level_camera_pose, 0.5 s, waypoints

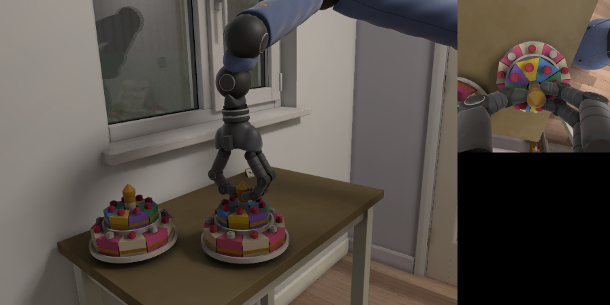R 17 315 806, 3 100 -2, 87 -4 -49, 16, tips 0 -20 158, 15 19 160, -15 19 160. Base. Camera 441, -1 25 97, 100 4 0
R504579452503600498587496451016t500500500i500500500m500500500 B500500500

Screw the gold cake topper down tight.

R505579452501600496508496400001t500508496i500492496m500493496
